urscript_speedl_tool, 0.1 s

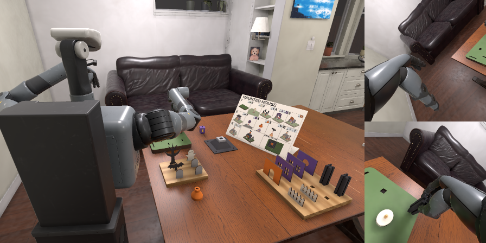R -47 554 1327, -2 100 3, -33 -4 94, 19, tips 17 29 123, 25 65 124, 6 64 124, -14 43 56. L -499 301 1097, 0 100 0, 6 0 -100, 96, tips 17 13 122, 29 -106 123, 6 -107 125, -18 -107 121. Base. Camera 673, 0 42 91, 100 -1 0

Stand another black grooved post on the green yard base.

speedl(in_tool([0.001, 0.001, -0.003, 0.00, 0.00, 0.00]), a=5) # right
rq_move(240) # right
set_thumb([-0.020, -0.141, 0.050]) # right
set_index([0.005, 0.075, 0.025]) # right
set_middle([0.000, 0.065, 0.025]) # right
set_ring([0.000, 0.000, 0.000]) # right
speedl(in_tool([0.000, 0.000, 0.000, 0.00, 0.00, 0.00]), a=5) # left
rq_move(0) # left
set_thumb([0.000, 0.000, 0.000]) # left
set_index([0.000, 0.000, 0.000]) # left
set_middle([0.000, 0.000, 0.000]) # left
set_ring([0.000, 0.000, 0.000]) # left
set_base([0.000, 0.000, 0.00])
